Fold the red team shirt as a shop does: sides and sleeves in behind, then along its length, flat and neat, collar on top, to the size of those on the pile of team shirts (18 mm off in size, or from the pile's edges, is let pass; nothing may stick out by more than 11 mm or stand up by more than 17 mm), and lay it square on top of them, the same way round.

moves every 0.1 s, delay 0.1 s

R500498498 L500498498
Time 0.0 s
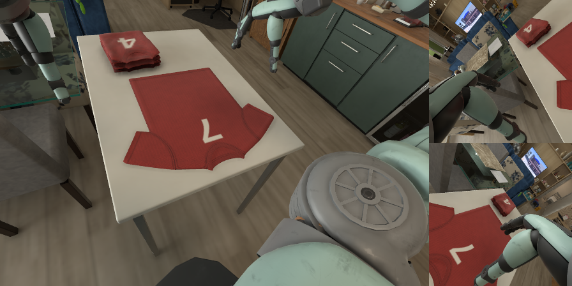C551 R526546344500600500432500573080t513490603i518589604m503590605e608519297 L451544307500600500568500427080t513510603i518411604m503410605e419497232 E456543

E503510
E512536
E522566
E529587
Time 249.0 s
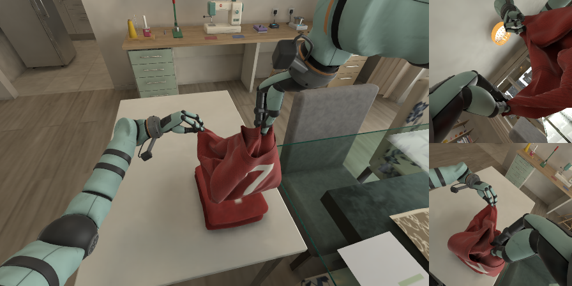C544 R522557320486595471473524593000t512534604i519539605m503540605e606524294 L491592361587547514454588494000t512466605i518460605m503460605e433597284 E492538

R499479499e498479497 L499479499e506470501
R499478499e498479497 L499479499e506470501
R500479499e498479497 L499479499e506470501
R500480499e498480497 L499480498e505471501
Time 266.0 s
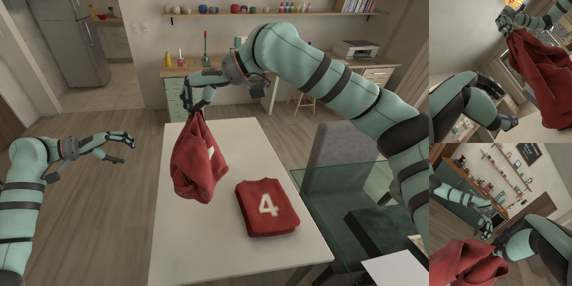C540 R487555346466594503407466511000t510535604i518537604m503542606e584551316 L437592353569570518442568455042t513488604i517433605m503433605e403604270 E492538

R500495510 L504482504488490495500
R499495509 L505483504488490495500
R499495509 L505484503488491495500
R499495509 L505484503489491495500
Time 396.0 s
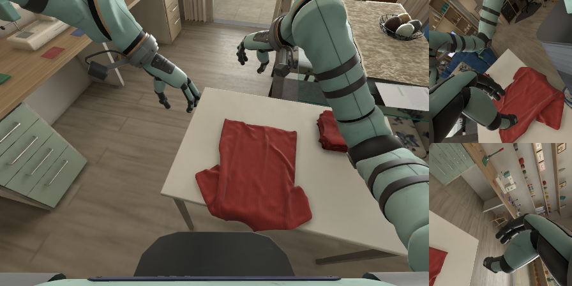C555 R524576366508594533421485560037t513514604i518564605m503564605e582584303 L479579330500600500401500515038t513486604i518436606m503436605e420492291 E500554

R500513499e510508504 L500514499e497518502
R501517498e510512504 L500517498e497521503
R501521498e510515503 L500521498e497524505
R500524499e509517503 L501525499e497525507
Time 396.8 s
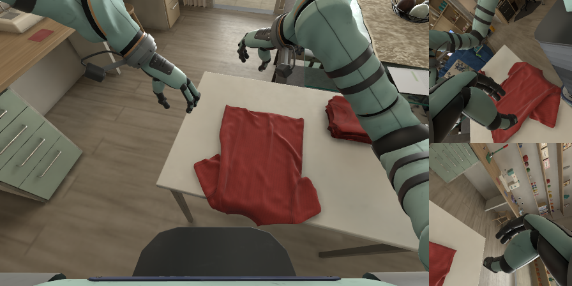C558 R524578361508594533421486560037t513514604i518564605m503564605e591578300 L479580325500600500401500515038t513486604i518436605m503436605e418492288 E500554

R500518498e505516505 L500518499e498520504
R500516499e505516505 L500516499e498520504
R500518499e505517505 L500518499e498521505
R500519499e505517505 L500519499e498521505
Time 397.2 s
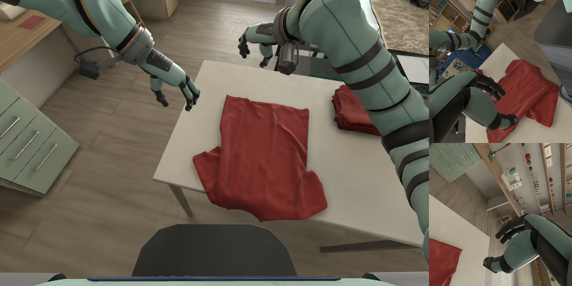C560 R524576356508594532421486560037t513514604i518564605m503564605e594576298 L480579321500600500401500515038t513486604i518436606m503436605e416492286 E500554

R500518500e505517506 L500518499e498521505
R500519499e505518506 L500519499e498521505
R500519499e505518506 L500519499e498522505
R500519499e505517507 L500519499e497522506
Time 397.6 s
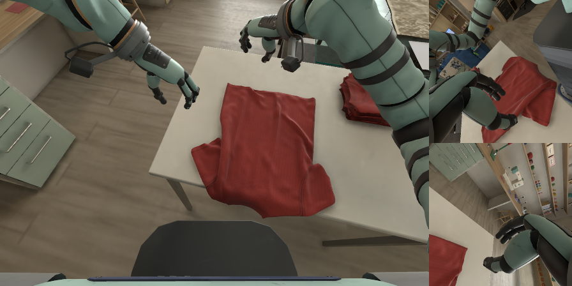C562 R524576352508594532421486560037t513514604i518564605m503564605e596573296 L480578317500600500401500515038t513486604i518436606m503436605e415490283 E500554

R499519498e505517507 L500519499e497522506
R500519499e505518507 L499520499e498522506
R500519499e505518507 L499520499e498522506
R500518499e505517508 L500518499e498522506
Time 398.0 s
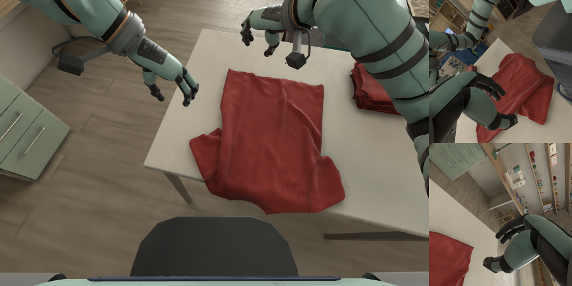C565 R524574346508594532421486560037t513514604i518564605m503564605e599570293 L479576311500600499401500515038t513486604i518436606m503436605e413489279 E500554

R500518499e504517508 L500517498e498521505
R500518499e505517508 L500518498e498521506
R499517499e505516508 L500518499e498522506
R500518499e505516508 L500518499e497522506
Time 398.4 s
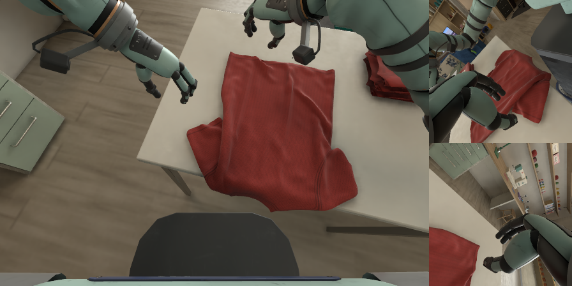C568 R524571340508594532421486560037t513514604i518564605m503564605e601566290 L480573305500600500401500515038t513486604i518436606m503436605e412487274 E500554

R500518498e505516508 L500518499e497522506
R500517498e505515509 L500518499e497522505
R500517499e505514509 L500517498e497522504
R500516499e505513509 L500516498e497522503
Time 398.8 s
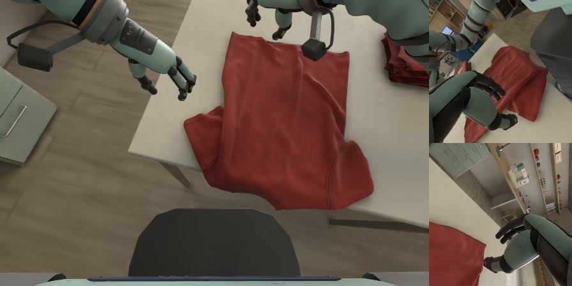C570 R524568334508594532421486560037t513514604i518564605m503564605e603560287 L480570299500600500401500515038t513486604i518436606m503436605e411483269 E500554

R500512498e505510510 L500514498e497521502
R500508498e505507510 L500510498e496519500
R499504498501500500500e504502506 L500505498501500500500e497513500
R499500498e503497501 L499500498e499505501
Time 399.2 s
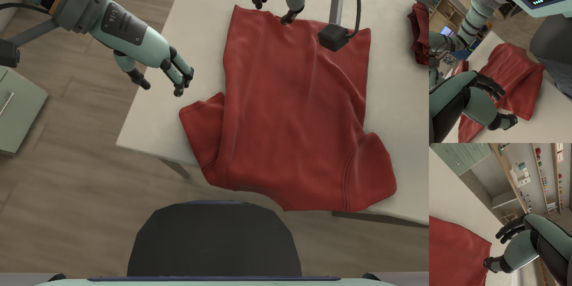C574 R525562327508594532421486560037t513514604i518564605m503564605e606551284 L480564291500600500401500515038t513486604i518436606m503436605e409479261 E500554

R500498497
R500499497
L500501499
hold
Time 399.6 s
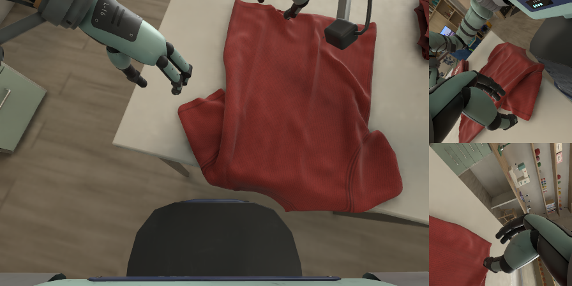C574 R525560326508594533421485560037t513514604i518564605m503564605e607548284 L480563291500600501401500515038t513486604i518436605m503436605e408478260 E500554

Rt500501500i500499500m500498500 Lt500499500i500502500m500502500
R499500501t500503500i500498500m500499500 L500500499500501500500t500497500i500503500m500501500
R497499503500499500500t501516497i500490498m500495498 L501500499t501484497i500511498m500505499
R496500507499498500500t500502500i500498500m500498500 L501502501500502500500t500498500i500502500m500502500e498508509
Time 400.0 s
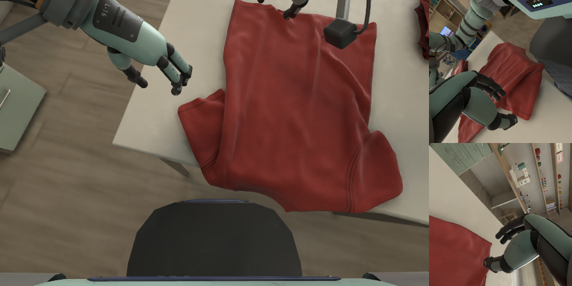C574 R524561326508594533421486560036t513515604i517564605m503563605e607548284 L480563290500600501401500516036t513485604i518437605m503437605e409478260 E500554

R494501511498497500500t501513498i500492499m500494499 L502503502500504500500t501488498i500508498m500506499e497511512
R492502515498496500500t499494501i500503501m500501501 L502505502500505500500t499506502i500496501m500499501e499510513
R491503518498496499500 L502506502500506500500t499505501e501510515
R491506519498496499500 L503507501500507500500t499507501e501512516
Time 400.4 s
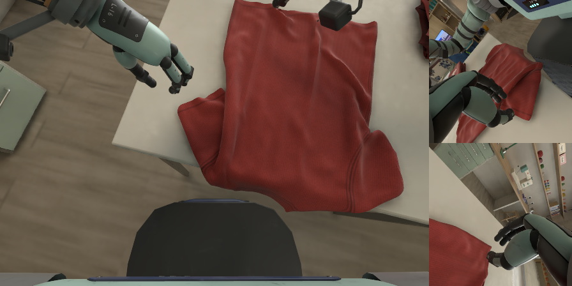C575 R521561332507595530418488556023t513523604i518558605m503559605e602550287 L481565291500600500402500522023t513477604i518442605m503440605e408482265 E500554

R491508519498495500500 L503509501500507500500m500499500e502513517
R491509518498495500500i500501500 L503511502500507500500e502513517
R492510518498495499500 L503511502500507499500e502513516
R492512517497495499500 L502511501500507499500e502515516
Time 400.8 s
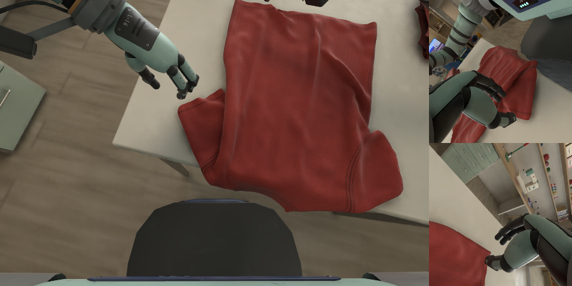C574 R517565341506596527414491551031t513517604i518561605m503561605e596554291 L482570293500600500405500533031t512483604i518439606m503438605e409487271 E500554

R493513516497496499500 L502512500500507500500e502515516
R494514515498496500500 L502512500500507500500e501515515
R494515514498495500500 L502513500500506500500e501517515
R495516514498495499500 L502513499500506500500e502516514
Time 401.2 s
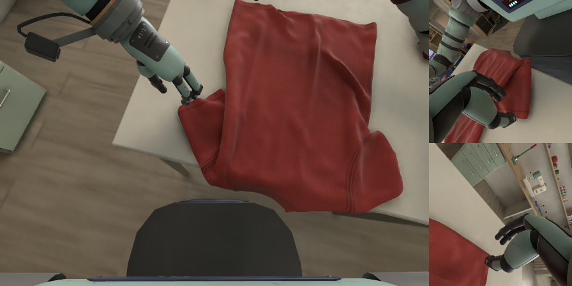C574 R515571347505597523411494545031t512517604i518561605m503561605e591556292 L483575293500600500409500542031t512483604i518439606m503438605e409491275 E500554

R495515513498495499500 L502513499500505500500
R496517511 L502515499
R497519510500499500500 L501515498
R498518508 L501513498
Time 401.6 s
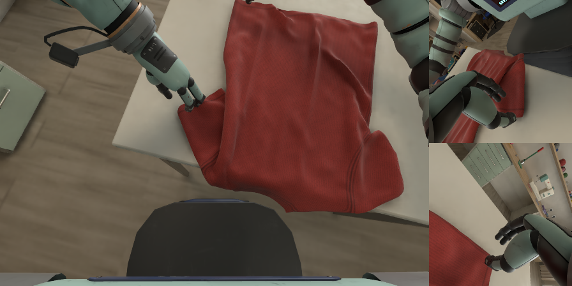C575 R512580354505598520408496539031t512517604i518561605m503561605e585561294 L484582293500600500412500548031t512483604i518439606m503438605e411497281 E500554

R498516505 L501511499
R499512503 L501508499
R500508502 L500505499
R500503500 L500502499
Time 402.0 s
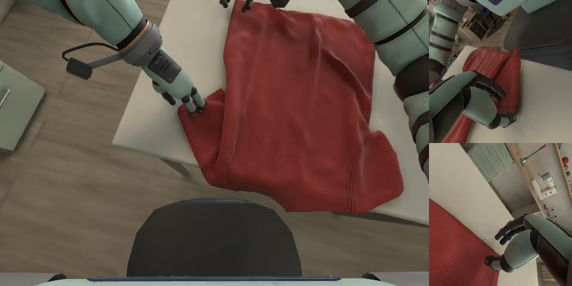C575 R512587357505598520408496539031t512517604i518561605m503561605e583564293 L484587293500600500412500548031t512483604i518439606m503438605e412499283 E500554

R500500499 L500500499
hold
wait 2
R500500499 L500501499
R500502499 L500503499
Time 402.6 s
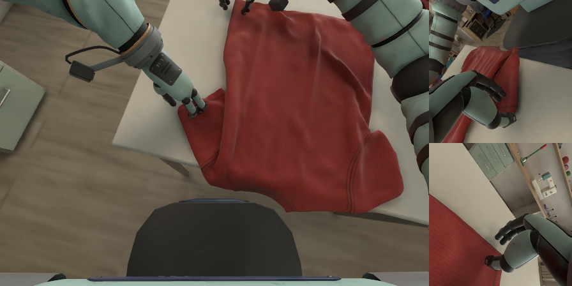C575 R512588357505598520408496539031t512517604i518561605m503561605e583564293 L484587293500600500412500547031t512483604i518439606m503438605e412499283 E500554

R500502499 L500502499
R500501499 L500502499
R500500498
R500500499
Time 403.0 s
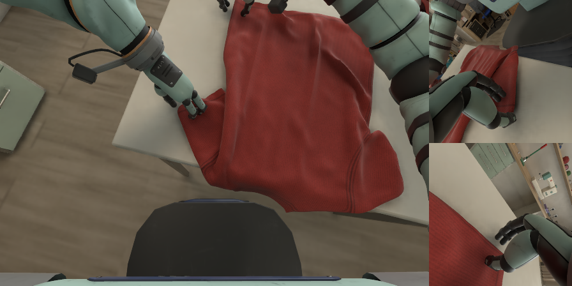C575 R512589357505598520408496539031t512517604i518561605m503561605e583565293 L484589293500600500412500547031t512483604i518439606m503438605e412500284 E500554

R500500499
R500500499
L500500499
hold
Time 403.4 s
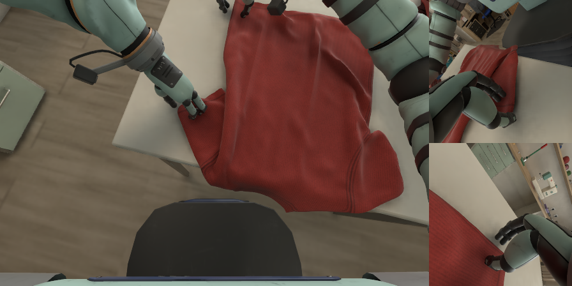C575 R512590357505598520408496539031t512517604i518561605m503561605e583565293 L484589293500600500412500547031t512483604i518439606m503438605e412500284 E500554

R500499499
hold
R500500499 L500499498
L500500498
hold
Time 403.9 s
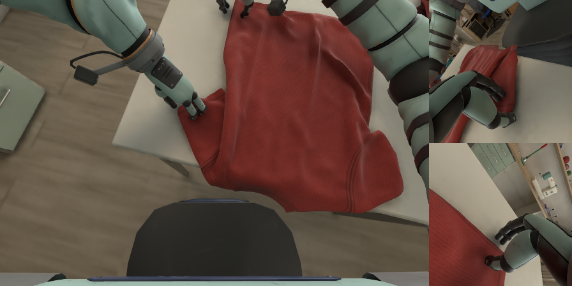C575 R511590357505598520408496539031t512517604i518561605m503561605e583566293 L484590293500600500412500547031t512483604i518439606m503438605e412500284 E500554

hold
Rt500501501i500499500m500498500 Lt500498500i500502500m500502500
Rt500504500i500495500m500495500 Lt500495500i500506500m500505500
Rt500505500 Lm500505500
Rt501505500i500495500m500495500 Lt500495500i500506500m500505500
Rt501505500i500495500m500495500 Lt500496500i500506500m500505500
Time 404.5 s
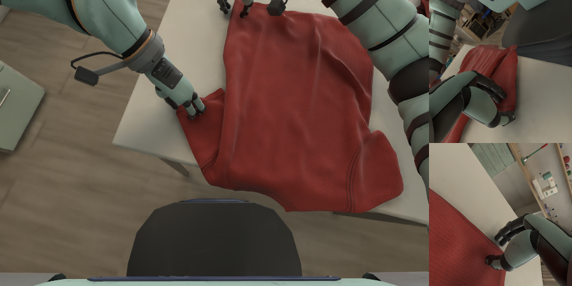C575 R512590357505598520408496539024t512520604i518557605m503557605e583566293 L484590293500600500412500547022t513479604i518444606m503443605e412501284 E500554

Rt501504500i500495500m500495500 Lt500496500i500506500m500505500
Rt501504500i500495500m500495500 L500500500t500496500i500506500m500505500
Rt501504500i500495500m500495500 Lt500496500i500507500m500505500
Rt501505500i500495500m500495500 Lt500496500i500507500m500505500
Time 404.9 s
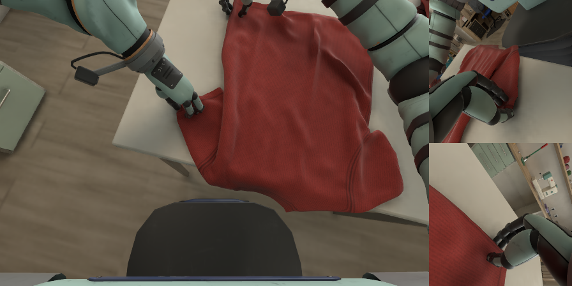C575 R512590357505598520408496539015t512524605i518552605m503552605e583566293 L484590293500600500412500547012t513474604i518450606m503449605e413501284 E500554

Rt500505500i500495500m500495500 Lt500496500i500507499m500505500
Rt500505500i500495500m500495500 Lt500495500i500508498m500505500
Rt500506500i500494500m500495500 Lt500495500i500507498m500505500
Rt501506500i500494500m500494500 Lt500495500m500505500
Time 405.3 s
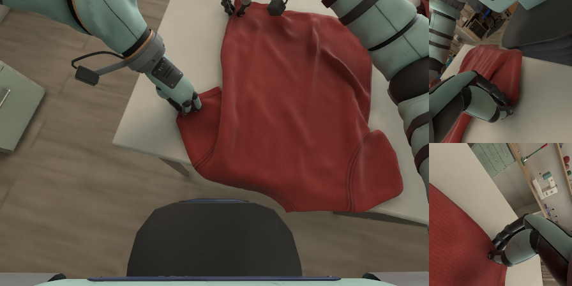C575 R512590357505598520408496539005t512528605i518546606m503546606e583566293 L484590293500600500412500547002t512471605i518457605m503455605e413501285 E500554

Rt501506500i500494499m500494500 L500500499t500493500m500505500
Rt501507499i500494498m500494499 Lm500505500
Rt501508498i500495498m500497498 Lt502484495i498510496m500504498
Rt503524490i498484493m501491495 Lt505468484i497520489m501510494
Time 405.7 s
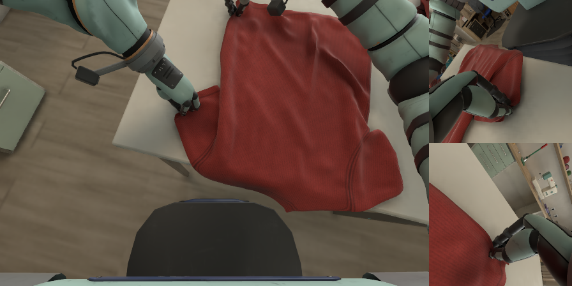C574 R511590357505598520408496539000t512530606i518543606m503542607e583566293 L484590293500600500412500547000t512469606i518460605m503459606e413501285 E500554

Rt506537479i496475486m502486491 Lt507457471i496526482m502515490
Rt508543471i495470481m502483489 Lt508457471i496525482
hold
Lt509461472i496522484
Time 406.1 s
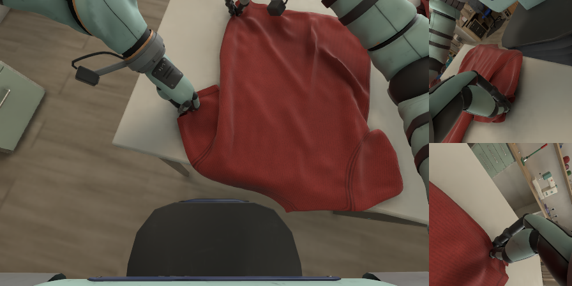C574 R511590357505598520408496539000t511531605i518540605m503542606e583566293 L484590293500600500412500547000t510464604i517466602m503459605e413501285 E500554

R501500499
Rt508544471m502482489 Lt509462473i496521485
hold
Li496521484
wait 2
L500501499
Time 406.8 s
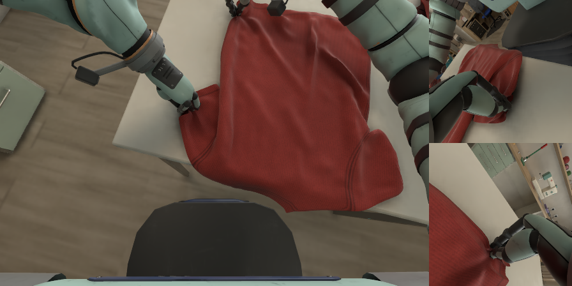C574 R512590357505598520408496539000t510530605i518538604m503542606e583566293 L484590293500600500412500547000t510462604i517466602m503458605e413501285 E500554

hold
L500500499
Rt510541473
hold
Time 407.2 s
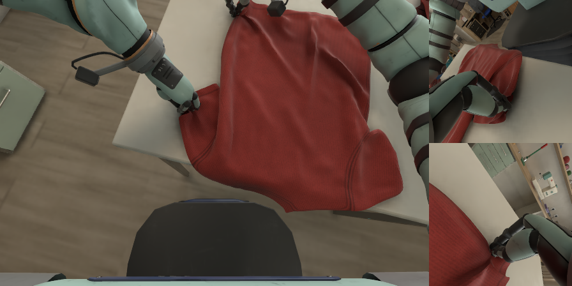C575 R512590357505598520408496539000t510535604i518538604m503543607e583566293 L484590293500600500412500547000t510462604i517466602m503458605e413501284 E500554

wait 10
L500498499
L499496499
R500498499 L499494499m502517490
L498492498i496520485
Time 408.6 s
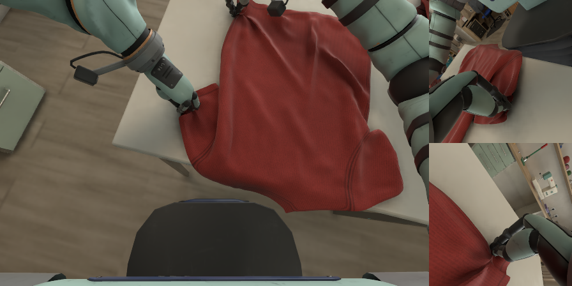C575 R512590357505598520408496539000t510535604i518538604m503543607e583566293 L484589293500600500412500547000t510461603i517467602m503458606e412500284 E500554

R500497499 L497492497500499500500
L497494497500498500500
R500496499 L496495498500497500500
R501496499 L495496497500496500500
